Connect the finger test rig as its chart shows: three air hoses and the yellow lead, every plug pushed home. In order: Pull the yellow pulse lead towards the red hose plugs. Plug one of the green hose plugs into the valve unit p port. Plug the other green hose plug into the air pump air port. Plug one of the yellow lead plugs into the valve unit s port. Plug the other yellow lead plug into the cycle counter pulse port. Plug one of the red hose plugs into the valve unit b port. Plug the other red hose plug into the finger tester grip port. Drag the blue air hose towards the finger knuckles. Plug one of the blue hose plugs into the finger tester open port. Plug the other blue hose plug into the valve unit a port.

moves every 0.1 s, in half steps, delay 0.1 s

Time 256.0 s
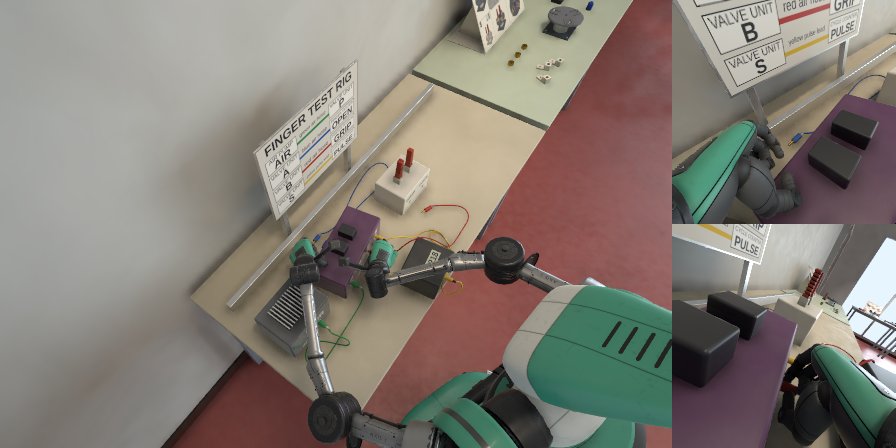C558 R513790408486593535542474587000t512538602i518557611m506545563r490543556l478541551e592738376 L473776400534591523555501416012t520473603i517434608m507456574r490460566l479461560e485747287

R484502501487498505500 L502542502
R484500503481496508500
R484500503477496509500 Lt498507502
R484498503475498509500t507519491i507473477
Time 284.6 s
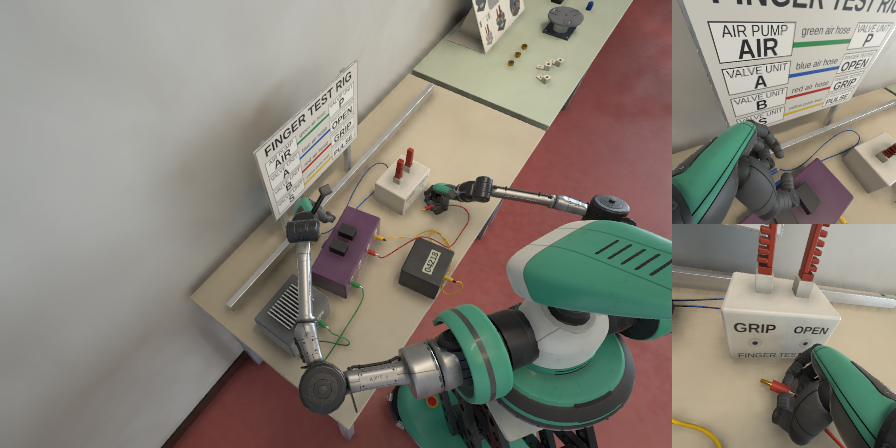C558 R564794453462591483465503594001t518534606i518557608m507545563r490543556l478542551e673747412 L479736413552578535568486428012t518472606i517434608m507456574r490460566l479461560e480719297

R506464470493560506500e488506501
R506466470493560506500e478506503
R504466471495560505500e466506503
R502466471495560505500
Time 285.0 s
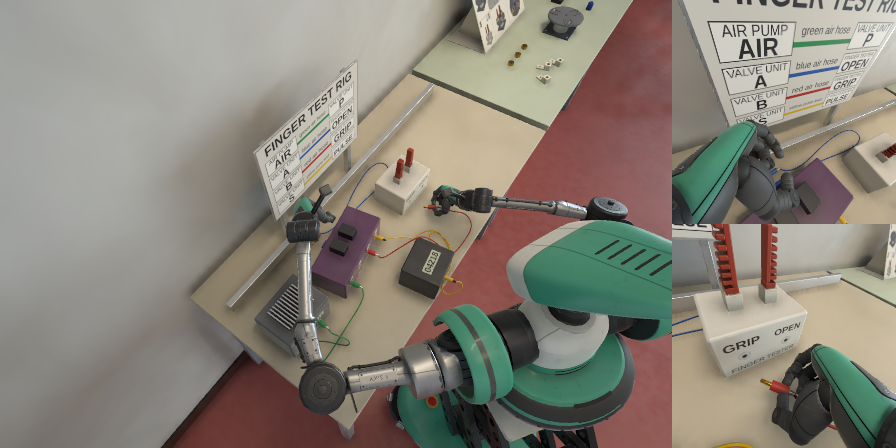C558 R565787448454589497507507599001t518534606i518557608m507545563r490543556l478542551e670748412 L479736413552578534568486428012t518472606i517434608m507456574r490460566l479461560e480719297

R498466472495560507500
R497470476495556507500
R494472483497550505500
R494480491497538503500e451498502
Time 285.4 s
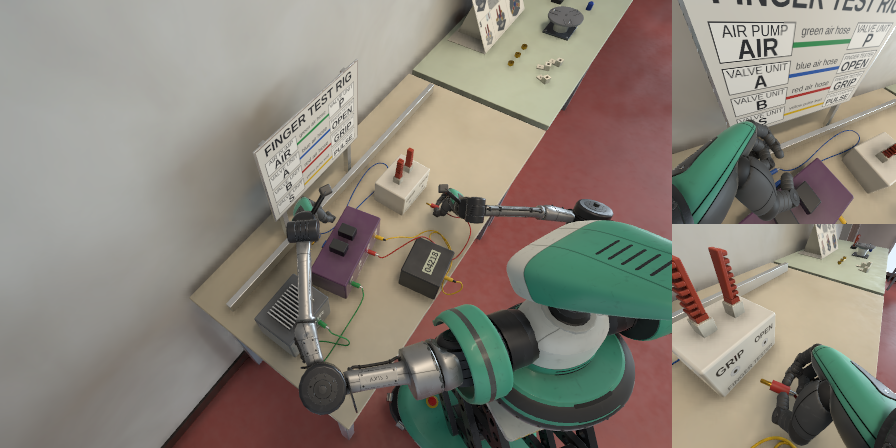C558 R565780444451586514546512588001t518534606i518557608m507545563r490543556l478542551e659751412 L479736413552578534568486428012t518472606i517434608m507456574r490460566l479461560e480719297

R493486495498526502500
R496492499
R498496500500504500500
R500498500
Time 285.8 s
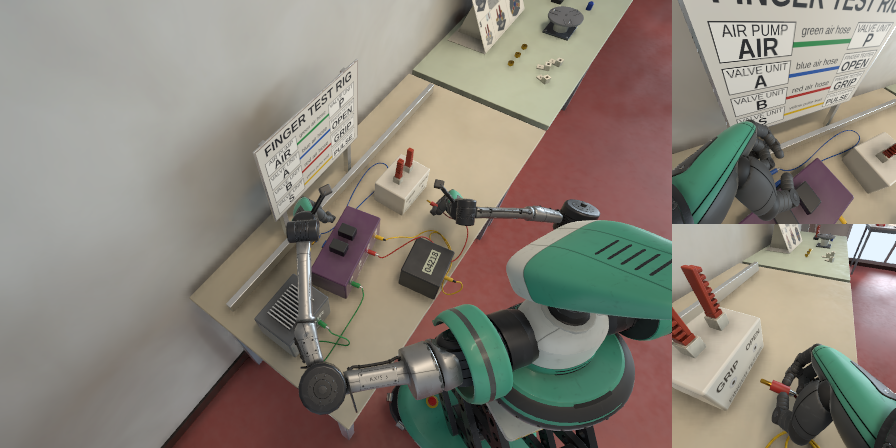C558 R564777443453586521559513580001t518534606i519557608m507545563r490543556l478542551e655750412 L479736413552578534568486428012t518472606i517434608m507456574r490460566l479461560e480719297

hold
hold
hold
R495508503496500499500 L506494507499494488500
R487518507491500498500 L509488514501486475500
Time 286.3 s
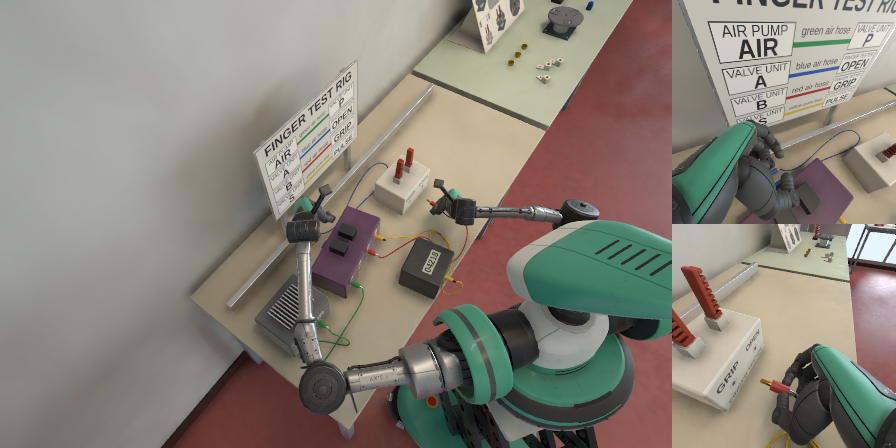C558 R563778443453586520559514580001t518534606i519557608m507545563r490543556l478542551e654750412 L480736414554577535569485429012t518472606i517434608m507456574r490460566l479461560e480720297

R476532511485500497500 L513484524502478461500
R471540517481502496500 L519482529501472451500
R469538517478502495500 L521484532500470443500
R471530517481500496500 L521486532497468439500
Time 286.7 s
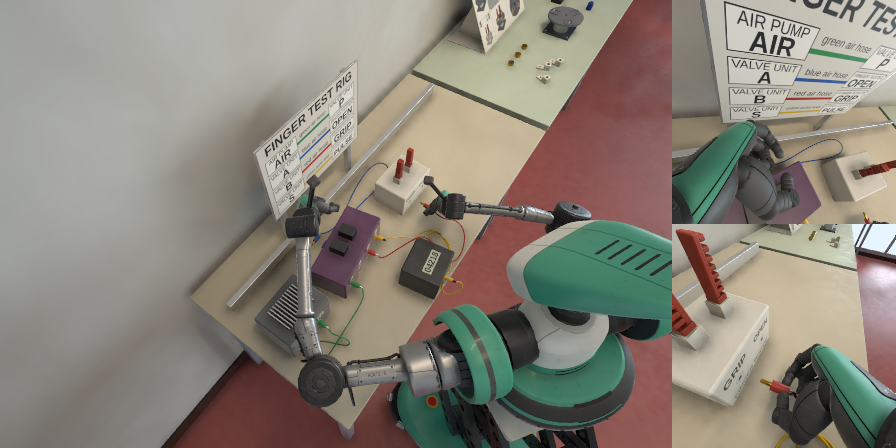C558 R558785446456589509560522577001t518534606i519557608m507545563r490543556l478542551e647751411 L484732420568556547572461442012t518472606i517434608m507456574r490460566l479461560e480725303

R477518515487500497500 L523490530495466438500
R484510512494500499500 L525492529493466438500
R491502506498500500500 L525494529491466439500
L525496529491468439500
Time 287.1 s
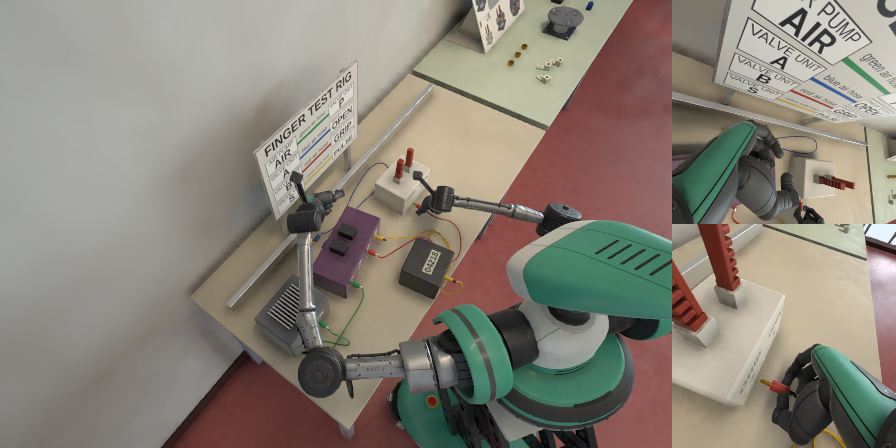C558 R554788448457590503560526575001t518534606i519557608m507545563r490543556l478542551e642751410 L489729427573528563560429462012t518472606i517434608m507456574r490460566l479461560e480729308

L525498529488468437500
L525500529486468437500
L524500527484468438500
L526500527482468438500
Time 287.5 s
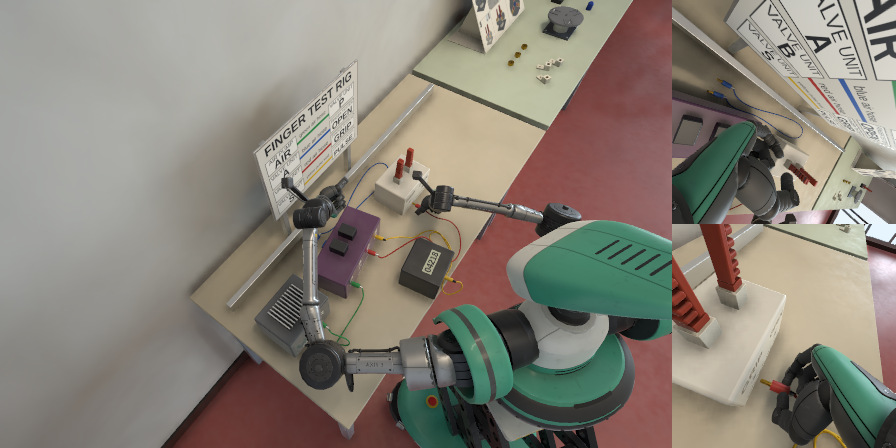C558 R554788448457590503561526575001t518534606i519557608m507545563r490543556l478542551e642751410 L494728434562504578529406481012t518472606i517434608m507456574r490460566l479461560e480732312

L526500527480468439500
R500500500 L526502527480470439500
L527504529478470439500
L527502529477470440500
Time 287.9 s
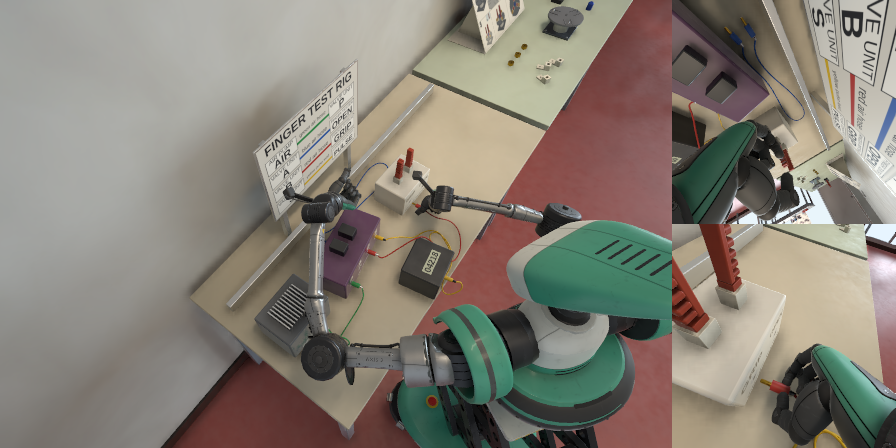C558 R554788448457590504561526575001t518534606i519557608m507545563r490543556l478542551e642751410 L498728439545494589494400496012t518472606i517434608m507456574r490460566l479461560e481735316

L526502527475470440500
L526502527473472440500
L526502527473472442500
L527504529471472443500
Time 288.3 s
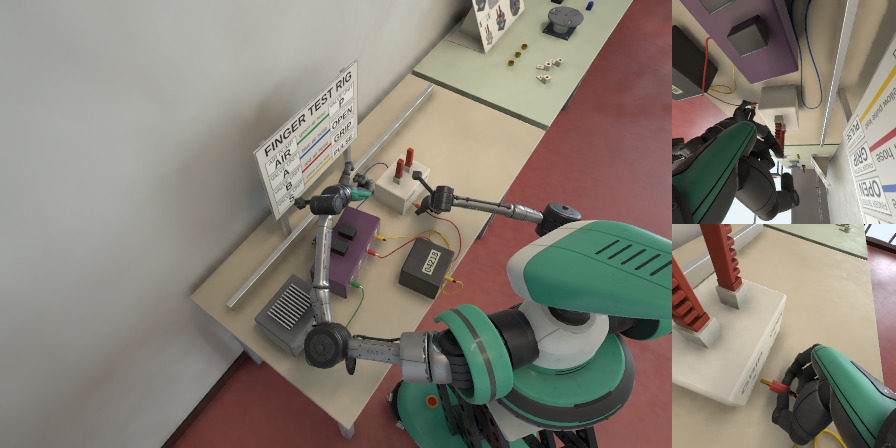C558 R554788448457590504561526575001t518534606i519557608m507545563r490543556l478542551e642751410 L503729446520499598449415509012t518472606i517434608m507456574r490460566l479461560e483738325

L525504529469470441500
L525504529469470441500
L524504527469470443500
L522506528467472444500
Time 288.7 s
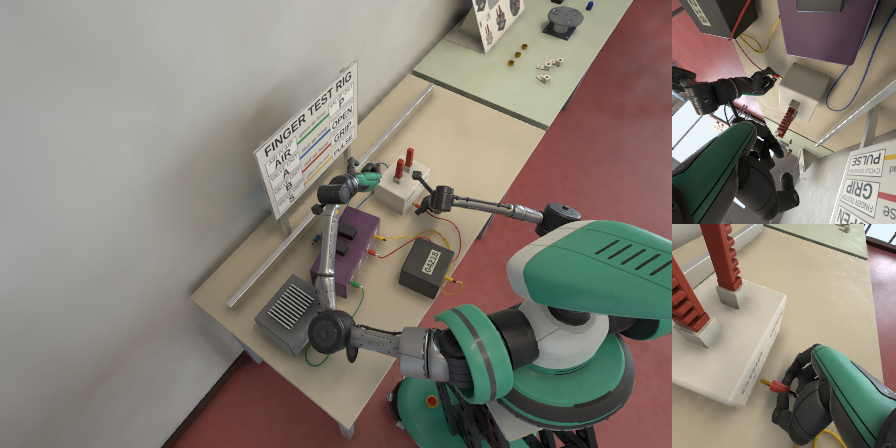C558 R554788448457590504561526575001t518534606i519557608m507545563r490543556l478542551e642751410 L507731452503515599420441511012t518472606i517434608m507456574r490460566l479461560e484738331

L523506530465472444500
L523508530466472446500
L521510530466470446500
L521512530464470447500
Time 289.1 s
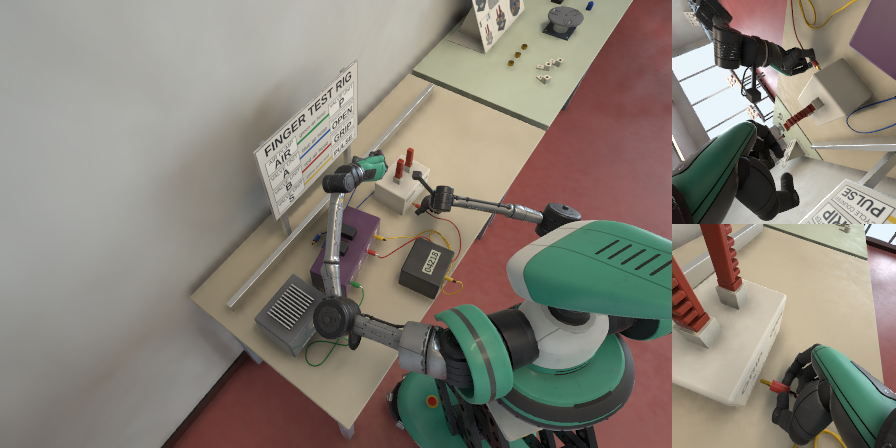C558 R554788448457590504561526575001t518534606i519557608m507545563r490543556l478542551e642751410 L512734459492543590402483500012t518472606i517434608m507456574r490460566l479461560e488738341

L519512531464470447500
L519514531464470448500
L517516531464468448500
L517520531462468449500
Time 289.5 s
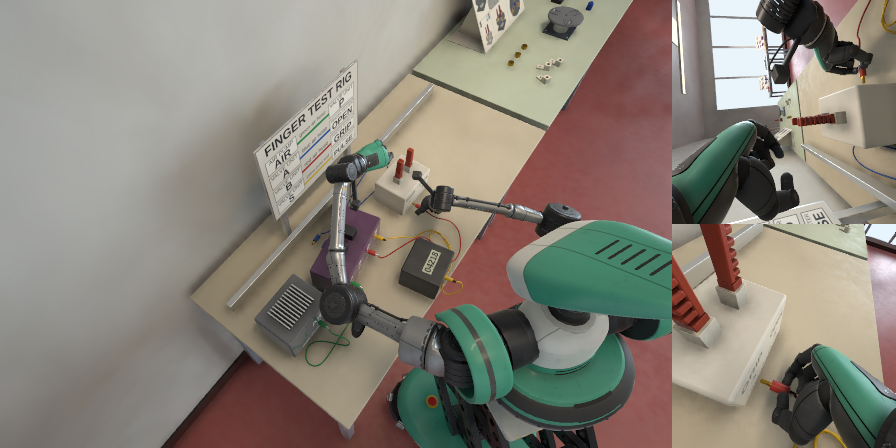C558 R554788448457590504561526575001t518534606i519557608m507545563r490543556l478542551e642751410 L515737464494565576403513481012t518472606i517434608m507456574r490460566l479461560e491737347

L517524531462466449500
L517528529462466449500
L515530530465466450500
L512534528465464450500
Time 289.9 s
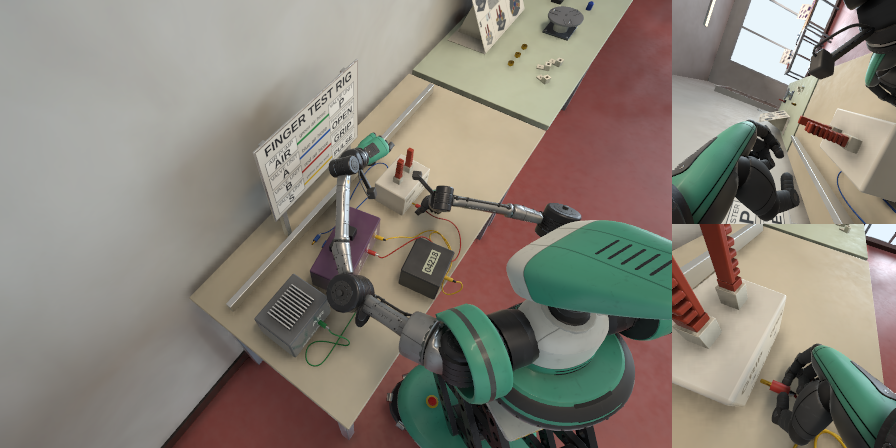C558 R554788448457590504561526575001t518534606i519557608m507545563r490543556l478542551e642751410 L520744470508585552423538448012t518472606i517434608m507456574r490460566l479461560e496737356

L512540528465462450500
L512546526465462452500
L509554523467464454500
L506558519472464457500
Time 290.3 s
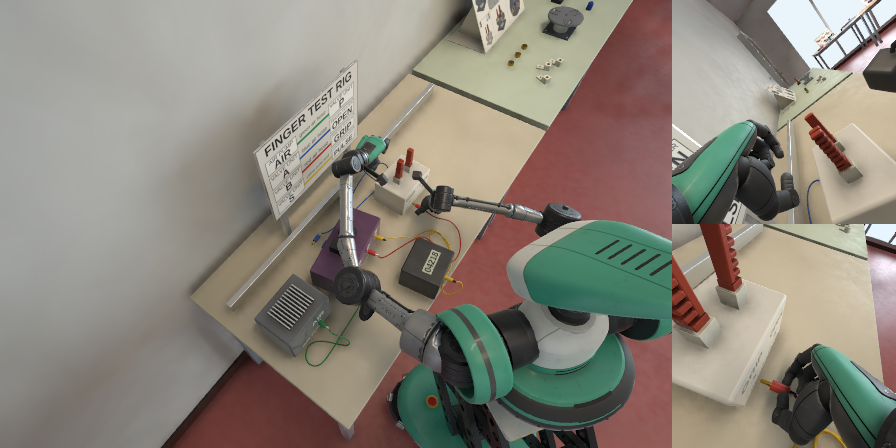C558 R554788448457590504561526575001t518534606i519557608m507545563r490543556l478542551e642751410 L522753474524591535451542424012t518472606i517434608m507456574r490460566l479461560e499738359

L505558515475466462500
L503556512481472467500
L499550506484478475500
L500542502490482482500
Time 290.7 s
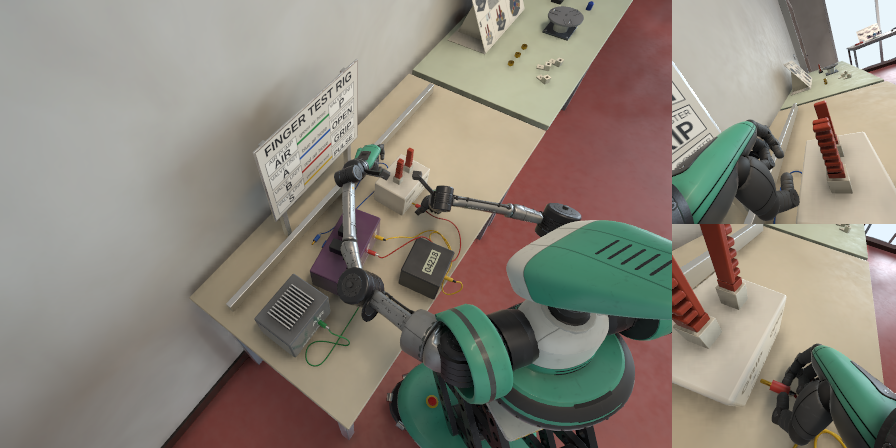C558 R554788448457590503561526575001t518534606i519557608m507545563r490543556l478542551e642751410 L524766477542587526483536408012t518472606i517434608m507456574r490460566l479461560e502743360

L500524502494490491500
hold
L500498500500500500500
hold
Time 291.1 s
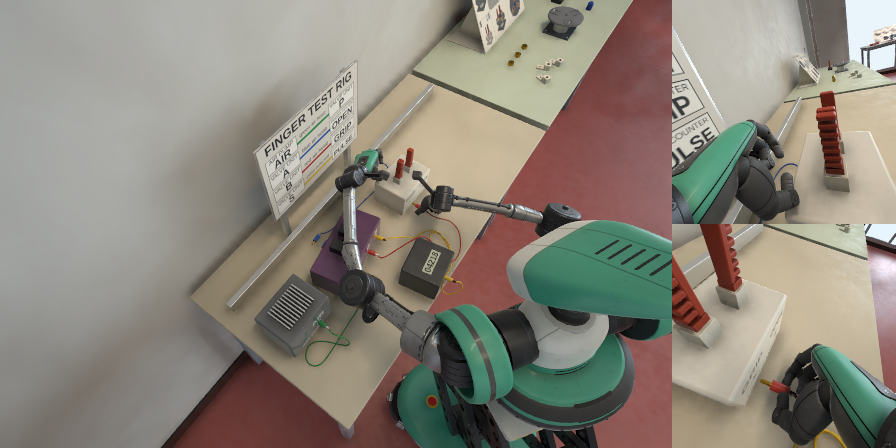C558 R554788448457590503561526575001t518534606i519557608m507545563r490543556l478542551e642751410 L524769477544586526489534407012t518472606i517434608m507456574r490460566l479461560e502744359

hold
R495498505
R490498510
R488496509
R491498504
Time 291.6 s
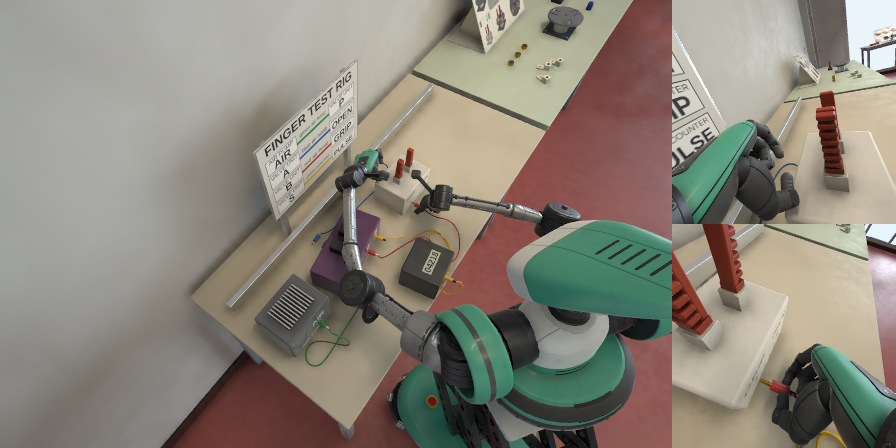C558 R553788450457590503561526575001t518534606i519557608m507545563r490543556l478542551e640750410 L524769477544586526489534407012t518472606i517434608m507456574r490460566l479461560e502744359

R495498503
R497500503
R497498503
R498498500
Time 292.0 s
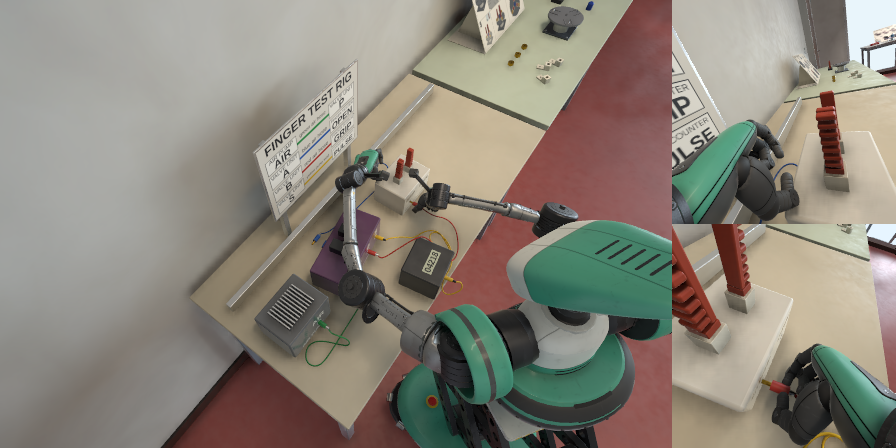C558 R552788450457590503561526575001t518534606i519557608m507545563r490543556l478542551e639750410 L524769477544586526489534407012t518472606i517434608m507456574r490460566l479461560e502744359

hold
hold
hold
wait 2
R500498498
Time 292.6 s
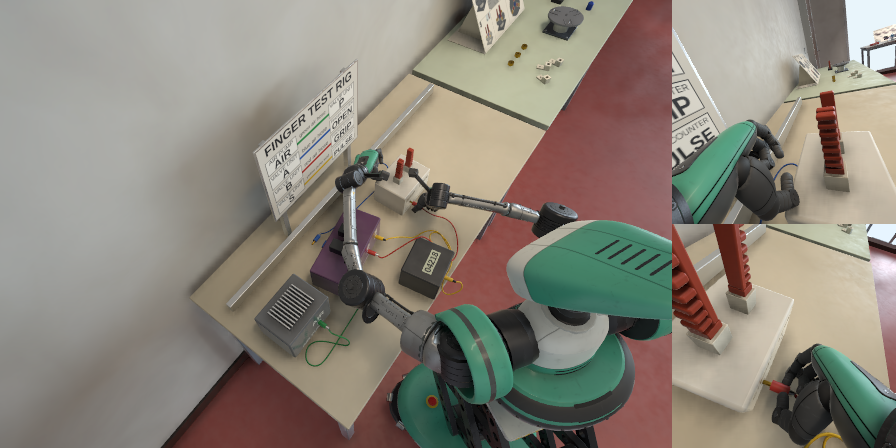C558 R552788451457590504561526575001t518534606i519557608m507545563r490543556l478542551e639750410 L524769477544586526489534407012t518472606i517434608m507456574r490460566l479461560e502744359

hold
hold
R498500500 L502504500
L500510500
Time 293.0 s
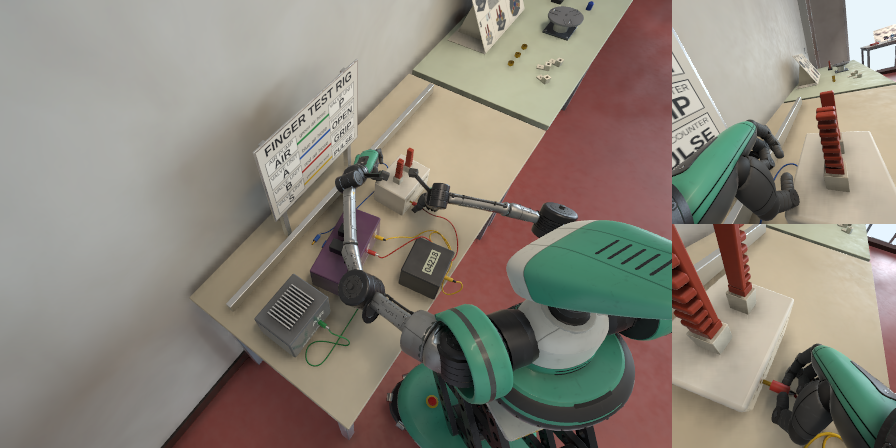C558 R551788451457590503561526575001t518534606i518557608m507545563r490543556l478542551e639750410 L524769477544586526489534407012t518472606i517434608m507456574r490460566l479461560e502744359

R497500503 L500516500
R495500503 L500514500
R493498504
R493498506 L500502498
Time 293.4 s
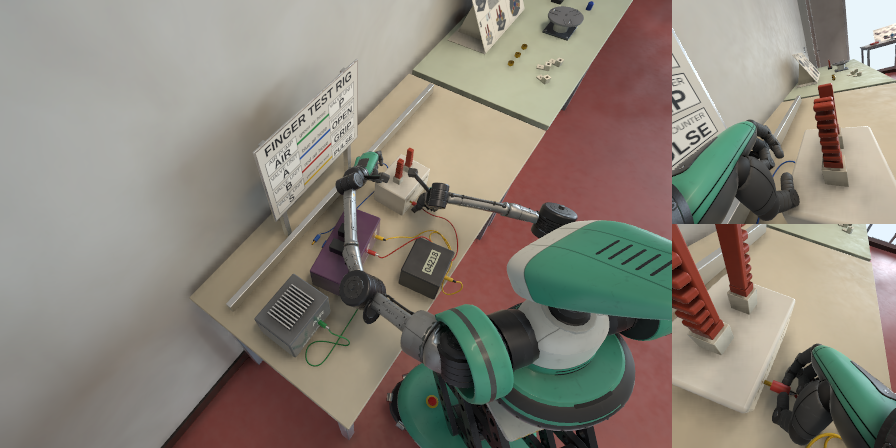C558 R551788451457590504561526575001t517535606i518557608m507545563r490543556l478542551e639750410 L524772477544586526489534407012t518472606i517434608m507456574r490460566l479461560e503745359

R493500506
hold
hold
Lt499501501
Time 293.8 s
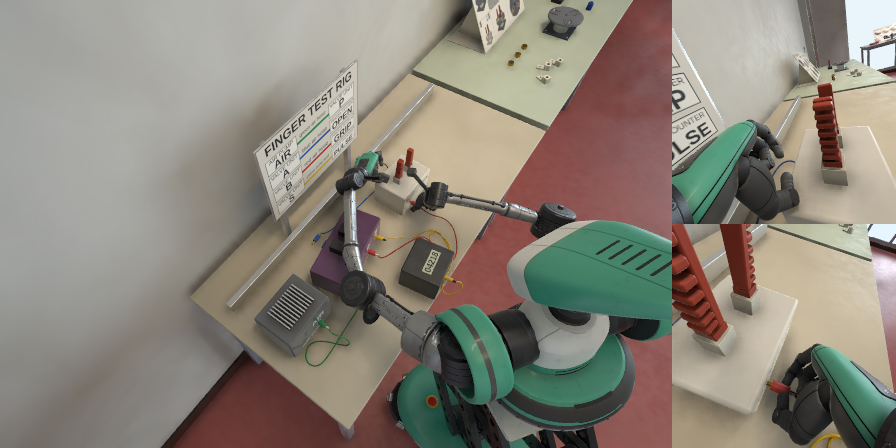C558 R550788451457590504561526575001t517535606i518557608m507545563r490543556l478542551e638749410 L524772477544586526489534407011t518471606i517434608m507456574r490460566l479461560e503745359

R498498500t503515493i503485490 L500502500
Rt504522487i505479484 L500506500
R496498501t504523486i505478482 L498512500
R490498502t504523486i505477482 L498516500
R487498505498500500500 L500520500t498501500
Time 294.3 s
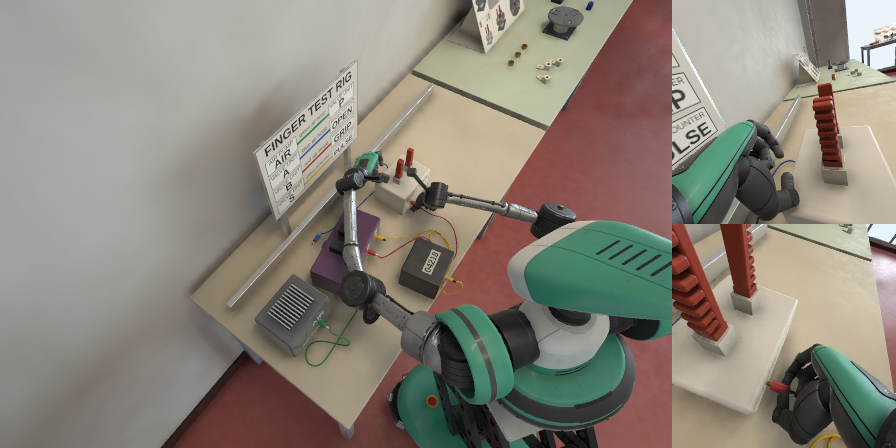C558 R550788451457590504561526575001t517535606i518557608m507545563r490543556l478542551e637749410 L524772477544586526489534407011t519471606i517434608m507456574r490460566l479461560e503745359

R483498506491498506500e492490502 L500520502
R481498508483498514500
R480496511478498519500 Lt498503501
R478496511476498520500t505523485i506476483 Lt498503501
